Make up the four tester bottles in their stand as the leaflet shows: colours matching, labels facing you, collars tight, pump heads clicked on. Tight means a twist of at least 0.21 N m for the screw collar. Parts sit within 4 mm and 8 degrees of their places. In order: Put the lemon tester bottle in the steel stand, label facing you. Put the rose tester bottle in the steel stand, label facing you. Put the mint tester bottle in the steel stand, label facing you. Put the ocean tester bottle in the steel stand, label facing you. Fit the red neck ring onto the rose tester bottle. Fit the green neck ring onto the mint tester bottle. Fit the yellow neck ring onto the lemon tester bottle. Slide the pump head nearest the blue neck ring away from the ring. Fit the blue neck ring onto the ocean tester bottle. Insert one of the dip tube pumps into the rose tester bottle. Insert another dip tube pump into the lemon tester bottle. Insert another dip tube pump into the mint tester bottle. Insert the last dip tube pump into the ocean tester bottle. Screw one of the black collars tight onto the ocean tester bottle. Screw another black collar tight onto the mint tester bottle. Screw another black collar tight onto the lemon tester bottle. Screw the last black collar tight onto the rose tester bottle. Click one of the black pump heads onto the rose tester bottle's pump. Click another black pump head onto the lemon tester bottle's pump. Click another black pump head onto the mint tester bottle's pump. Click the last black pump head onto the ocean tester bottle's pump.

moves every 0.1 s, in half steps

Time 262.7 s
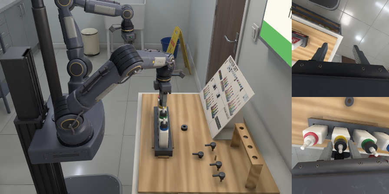C533 R517689533500600500525500403042e480602470 L471657612500600500468500595067e395583604

hold
hold
hold
R498498498500500500477
hold
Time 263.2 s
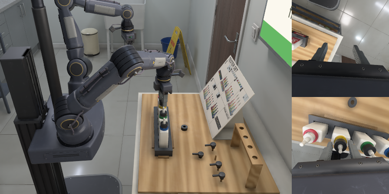C533 R517689533500600500530500405042e480603469 L471657612500600500468500595067e395583604

hold
hold
hold
hold
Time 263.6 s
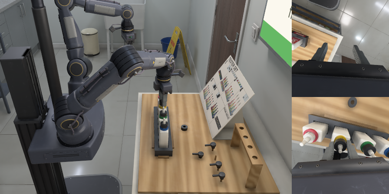C533 R517689533500600500531500405032e480603469 L471657612500600500468500595067e395583604

R500498498500514500500
R500498498500538500500
R498498500500566498500
R498500500500592498500
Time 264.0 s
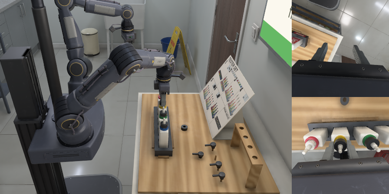C533 R517689533500600500496500400032e479601471 L471657612500600500468500595067e395583604

R498500498500606500500
R500500498500612500500
R498500500500612500500
R498500500500614500500
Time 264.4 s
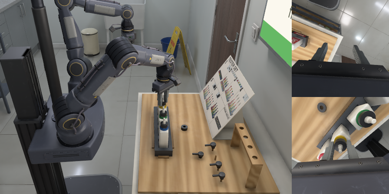C533 R517689533500600500424500435032e475598475 L471657612500600500468500595067e395583604

R498500498502612500500
R498500498502610500500
R498500498500612500500
R500500500500614500500
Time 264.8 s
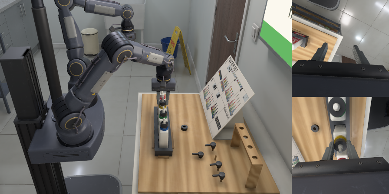C533 R517689533500600500400500510032e471595480 L471657612500600500468500595067e395583604

R500500500500612500500
R498500498500614500500
R498500498500612498500
R498500498500614498500
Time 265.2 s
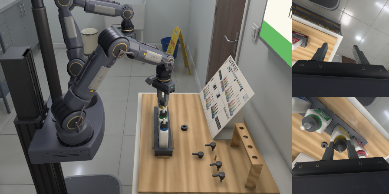C533 R517689533500600500440500580032e467592486 L471657612500600500468500595067e395583604

R498500498500612500500
R500500498502612500500
R500500500502614500500
R498500500500612500500
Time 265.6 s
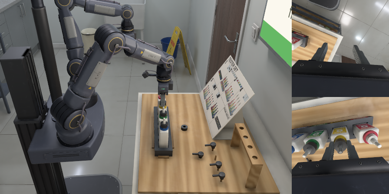C533 R517689533500600500518500598032e463591492 L471657612500600500468500595067e395583604

R498500500500614500500
R498500498502610500500
R498500498502612500500
R498500500502612498500e476502540
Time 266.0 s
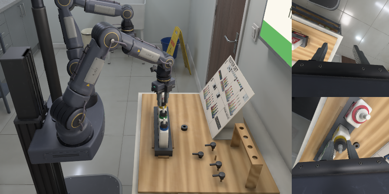C533 R517690533500600500584500554032e459591498 L471657612500600500468500595067e395583604

R498500500500612498500
R500500498500612500500
R500500498502602500500
R500500498502580498500
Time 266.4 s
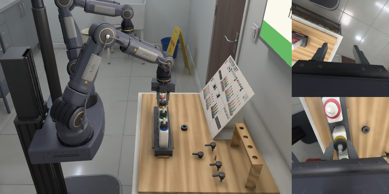C533 R517690533500600500598500481032e455592507 L471657612500600500468500595067e395583604

R498500498500550498500
hold
R500498498500506500500
hold
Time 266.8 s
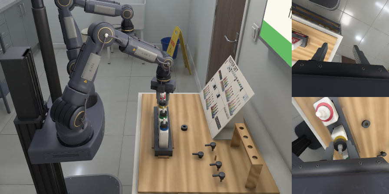C533 R517690533500600500594500466032e453592509 L471657612500600500468500595067e395583604

hold
hold
R498500498500500500510
hold
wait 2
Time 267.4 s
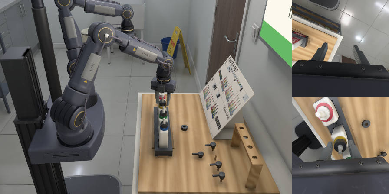C533 R517690533500600500594500466042e453592509 L471657612500600500468500595067e395583604

hold
hold
R499498496502486498500
R499498496502462500500
R500498498500432500500
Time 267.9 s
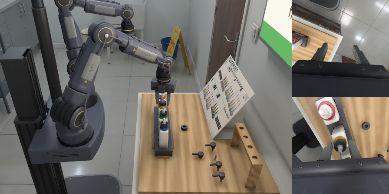C533 R517690533500600500597500478042e454592507 L471657612500600500468500595067e395583604

R500498498500408500500
R498498498500392500500
R497498497500390500500
R498500498500386500500
